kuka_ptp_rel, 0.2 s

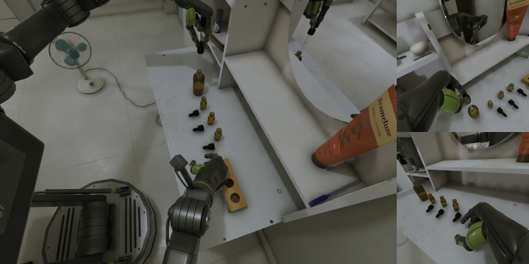R joints 71 32 -83 100 -118 37 -110, 499 55 55, -19 64 -74, 96 29 0, 17, tips 15 24 124, 15 69 125, 6 43 74, -10 40 66, -22 39 60. L joints 82 68 -58 84 94 -71 18, 551 370 222, 3 -36 -93, -100 6 -5, 0, tips 16 -38 124, 17 -56 125, 7 -45 65, -10 -42 57, -22 -41 52. Torso joints 278. Base. Camera 428 -161 594, 13 50 -86, 98 -19 4

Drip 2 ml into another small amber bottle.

L: PTP_REL {A1 -0.08, A2 0.11, A3 0.02, A4 0.01, A5 0.08, A6 0.04, A7 -0.11}
